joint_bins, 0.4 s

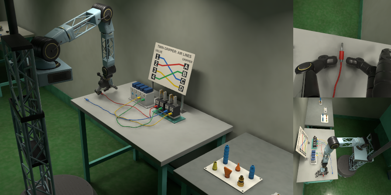R joints -19 68 7 105 -79 -23 88, 587 391 28, 0 52 -85, 97 20 12, 22, tips 0 -25 157, 30 118 163, 0 21 158, -30 122 159. Torso joints 749. Base. Camera -448 -1943 1116, 48 77 -41, 85 -53 0

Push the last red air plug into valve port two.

128 131 127 126 134 127 123 28 128 130 127 128 126 130 128 123 127 128 127 130 128 128 128 128
